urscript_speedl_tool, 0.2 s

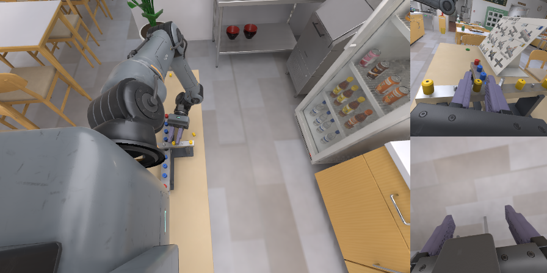R 377 729 -243, 21 98 2, 9 0 -100, 94. L -143 715 316, -19 14 -97, -98 0 19, 27. Base. Head 85 65. Camera 1694, 0 90 43, 100 0 0

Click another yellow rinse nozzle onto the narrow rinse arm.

speedl(in_tool([0.000, 0.000, 0.000, 0.00, 0.00, 0.00]), a=5) # right
rq_move(0) # right
speedl(in_tool([0.079, -0.001, -0.021, 0.00, -0.30, 0.01]), a=5) # left
rq_move(163) # left
set_base([0.000, 0.000, 0.00])
set_head([0.00, 0.00])
